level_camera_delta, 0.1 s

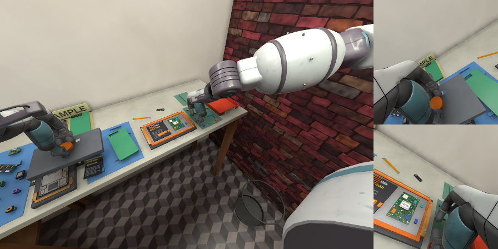R 39 393 448, 0 100 0, -43 0 90, 7, tips 25 39 134, 26 78 136, 8 54 93. L -360 309 224, 1 100 3, 53 2 -85, 27, tips 21 -35 154, 34 -83 155, 8 -83 155. Base. Camera 428, 0 70 71, 100 0 0

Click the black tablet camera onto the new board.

R515508503500501500499t500500500i500499500m500500500 L499500500500500500485t501491498i499506499m500504499 B500500500
